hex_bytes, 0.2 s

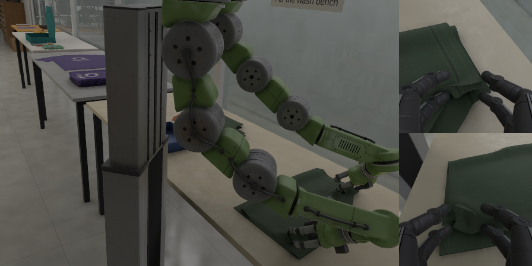R 330 614 797, -43 61 67, 85 4 52, 45, tips 18 -30 147, 18 30 147, -18 30 146, -18 -30 147. L 585 616 1102, -2 74 68, 99 -10 13, 45, tips 18 31 147, 18 -30 147, -18 -33 147, -18 30 147. Base. Camera 1459, 2 38 93, 100 -6 0

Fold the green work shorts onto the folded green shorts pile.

8377FD7B27FB77B7F0A508008008008008008008008008008008008008338077AA7E47A57DAA3B8008008008008008008008117F6800800800800800800
